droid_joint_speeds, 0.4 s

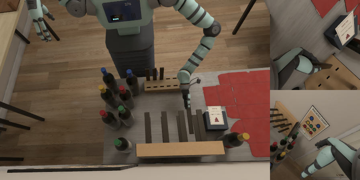R joints 11 143 31 106 157 -87 64, 329 -236 687, 0 0 -100, 100 0 0, 81, tips 13 -10 103, 18 89 104, 3 90 105. L joints 26 58 -69 92 -17 -45 -60, 495 338 114, 99 0 10, -10 0 99, 5, tips 13 -31 105, 18 -49 105, 3 -48 106. Torso joints 404. Base. Camera 797 129 1140, -39 -10 -91, 2 99 -12

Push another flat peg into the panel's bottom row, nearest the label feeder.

[0.00, 0.00, 0.00, 0.01, -0.01, 0.01, 0.00, 0.00, 0.000, 0.000, 0.000, 0.000, 0.000, 0.000, 0.000, 0.000, 0.000, 0.05, -0.43, 0.12, -0.83, -1.02, 0.28, 0.66, 1.00, 0.000, 0.000, 0.000, 0.000, 0.000, 0.000, 0.000, 0.000, 0.000, 0.002, 0.000, 0.000, 0.000]
